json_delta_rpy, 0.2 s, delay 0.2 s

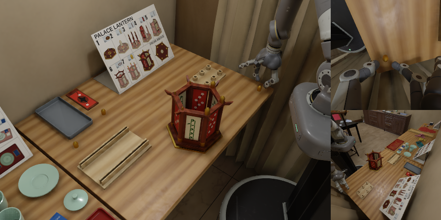R 190 -410 61, 3 -3 -100, 65 -76 4, 32, tips 0 -29 176, 30 124 157, 0 27 178, -30 124 157. Base. Camera 488 805 969, 10 -71 -69, -99 -15 2

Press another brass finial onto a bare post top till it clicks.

{"arm": {"position": {"x": 0.8, "y": -0.1, "z": -17.1}}}
